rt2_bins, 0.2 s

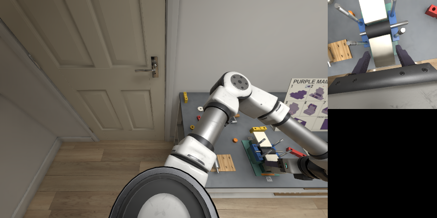R 429 -482 95, 37 0 -93, 0 -100 0, 68. Base. Head 0 50. Camera 247 0 672, 64 0 -77, 0 -100 0

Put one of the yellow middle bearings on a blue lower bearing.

0 127 128 159 128 128 129 97 128 128 128 128 128
